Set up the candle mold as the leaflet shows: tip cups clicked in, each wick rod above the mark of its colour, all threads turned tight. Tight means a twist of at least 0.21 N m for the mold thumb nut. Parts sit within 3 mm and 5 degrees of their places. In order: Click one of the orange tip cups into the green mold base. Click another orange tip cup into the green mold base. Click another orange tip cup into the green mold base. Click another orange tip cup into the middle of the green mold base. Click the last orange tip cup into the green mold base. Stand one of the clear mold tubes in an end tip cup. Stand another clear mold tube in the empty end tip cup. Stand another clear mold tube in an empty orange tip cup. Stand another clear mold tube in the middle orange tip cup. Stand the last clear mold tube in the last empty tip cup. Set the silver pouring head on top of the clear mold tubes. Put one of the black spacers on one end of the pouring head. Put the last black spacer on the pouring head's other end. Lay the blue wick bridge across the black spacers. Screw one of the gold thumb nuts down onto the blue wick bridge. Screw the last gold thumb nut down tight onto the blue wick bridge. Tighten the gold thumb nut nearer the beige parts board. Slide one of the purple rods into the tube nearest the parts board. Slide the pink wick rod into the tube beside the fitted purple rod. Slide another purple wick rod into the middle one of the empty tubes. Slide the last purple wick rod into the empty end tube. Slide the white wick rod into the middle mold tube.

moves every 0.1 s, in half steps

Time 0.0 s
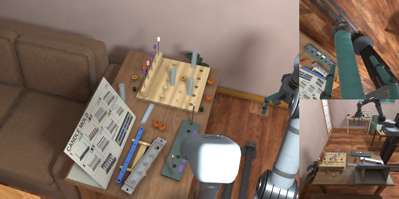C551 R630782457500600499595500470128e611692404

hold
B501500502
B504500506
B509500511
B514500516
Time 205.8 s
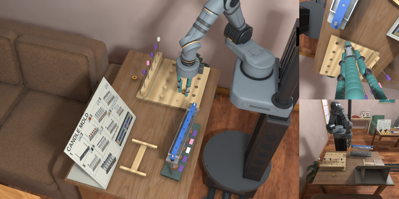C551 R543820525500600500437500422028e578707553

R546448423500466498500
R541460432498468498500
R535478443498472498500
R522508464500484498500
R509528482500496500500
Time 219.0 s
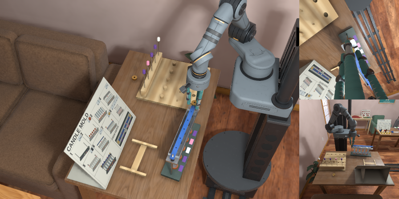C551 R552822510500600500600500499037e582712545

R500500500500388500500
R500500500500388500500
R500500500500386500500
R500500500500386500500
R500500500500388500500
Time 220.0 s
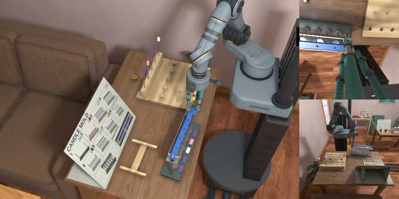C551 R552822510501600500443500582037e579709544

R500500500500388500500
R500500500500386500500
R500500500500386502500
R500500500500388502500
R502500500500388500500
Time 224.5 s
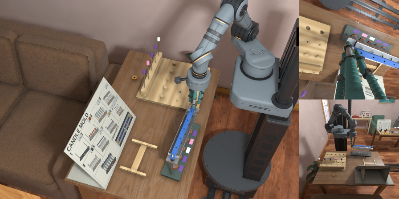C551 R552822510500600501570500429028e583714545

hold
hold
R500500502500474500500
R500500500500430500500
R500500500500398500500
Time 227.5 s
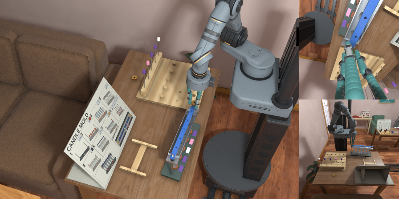C551 R552822510500600501429501430028e578707543

R500500500500526500490
R500500500500572500500
R500500500500602500500
R500500500500608500500
R500500500500610500500
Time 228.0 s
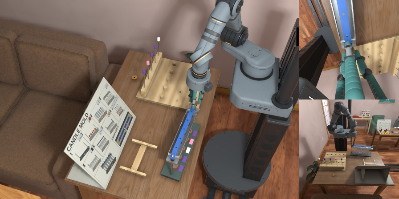C551 R552822510500600501401500490028e578708543

R500500500500612500500
R500500500500612500500
R500500500500610500500
R500500500500612500500
R500500500500610500500
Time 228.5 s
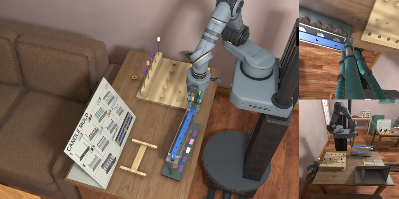C551 R552823510501600501443500582028e578709544

R500500500500612500500
R500500500500612500500e509510505
R500500500500610500500
R500500500500610500500
R500500500500612500500
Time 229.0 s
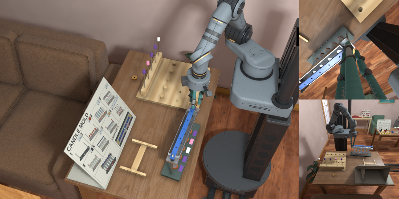C551 R552823510501600501535499594028e580711544

R500500500500612500500
R500500500500610500500
R500500500500610500500
R500500500500612500500
R500500500500612500500
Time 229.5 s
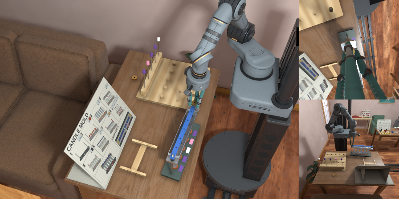C551 R552823510501600501600499503028e581712545

R500500500500610500500e511512502
R500500500500612500500
R500500500500586500500
R500500500500540500500
hold
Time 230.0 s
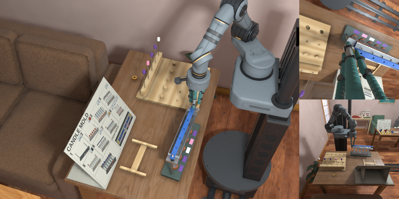C551 R552823510500600500571500429028e583714545

hold
R500500500500500500510
R500500500500500500509
hold
hold
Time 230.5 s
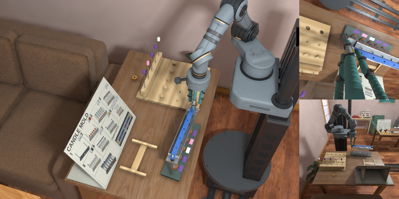C551 R552823510500600500571500429037e583714545

R500500502500492500500
R500500500500452500500
R500500500500410500500
R498500500500392500500
R500500500500388500500
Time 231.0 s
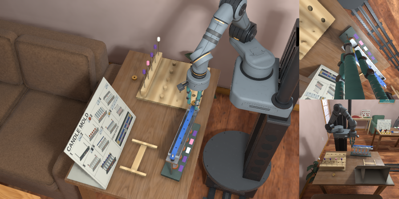C551 R552823510501600500598500478037e582713545

R500500500500388500500
R500500498500388500500
R500500500500388500500
R500500500500390500500
R500500500500390500500
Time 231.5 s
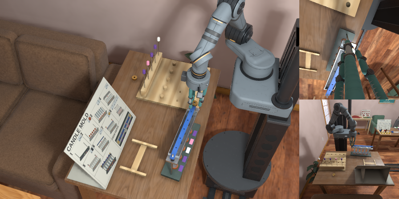C551 R552823510501600500565499576037e580711545

R500500500500388500500
R500500500500390500500
R500500500500390500500
R500500500500390500500
R500500500500388500500e500498500
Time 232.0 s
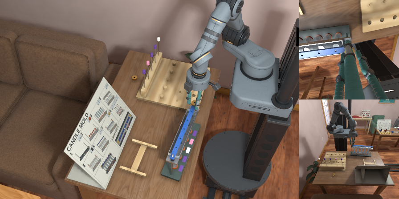C551 R552823510501600500465500594037e578709544

R500500500500388500500
R500500500500388500500
R500502500500388500500
R500500500500390500500
R500500500500390500500
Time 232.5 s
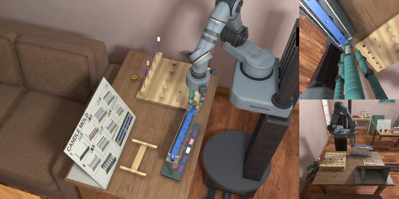C551 R552823510501600500401501514037e578708543

R500500500500390500500
R500500500500390500500
R500500500500396502484
R500500500500436502500
R500500500500478500500
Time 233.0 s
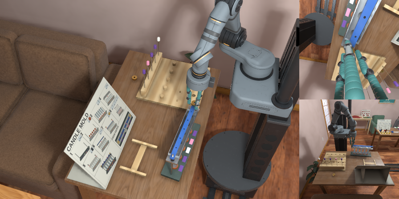C551 R552823510500600500428500430033e577707543

hold
hold
hold
hold
R500500500500502500490
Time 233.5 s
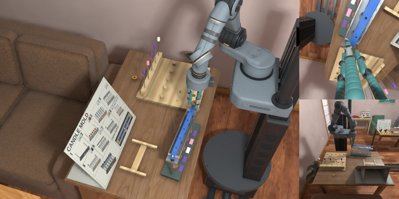C551 R552823510501600500430501429028e577707543

hold
hold
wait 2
R500500500500546500500
R500500500500592500500e507508505
R500500500502608500500
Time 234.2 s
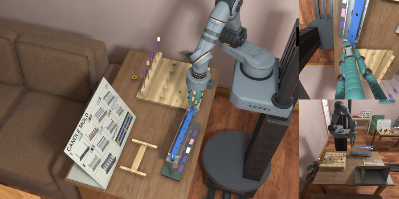C551 R552823510500600500409501458028e577707543

R500500500500610500500
R500500500500610500500
R500500500500608498500
R500500500500608498500
R500500500500610500500
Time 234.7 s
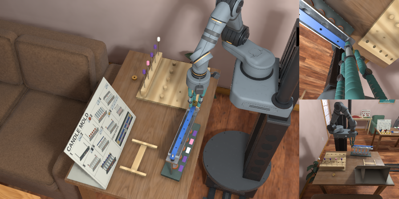C551 R552823510501600500418500558028e578709544

R500500500500610500500
R500500500500610500500
R500500500500610500500
R500500500500608498500
R500500500500608498500e507510505
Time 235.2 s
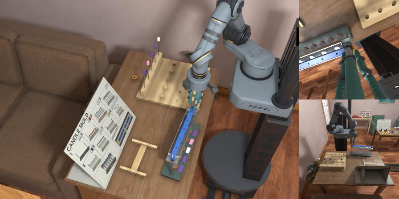C551 R552823510500600500510500600028e579709544

R500500500500610500500
R500500500500610500500
R500500500500610500500
R500500500500610500500
R500500500500610500500
